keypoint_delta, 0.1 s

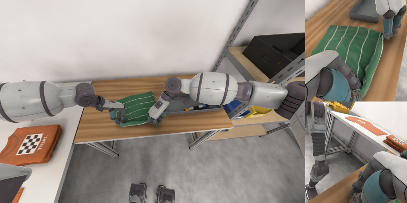R 26 605 260, 1 98 -19, -85 -9 -52, 0, tips 20 49 153, 30 61 155, 6 62 156. L -201 601 267, 3 90 -44, -61 -33 -72, 0, tips 20 -51 153, 31 -68 156, 6 -57 153. Camera 1433, 0 82 57, 100 0 0

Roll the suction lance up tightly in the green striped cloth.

R499500495504500502496500498t504517494i499489496m501493497 L500501500t503484494i499515494m500502498
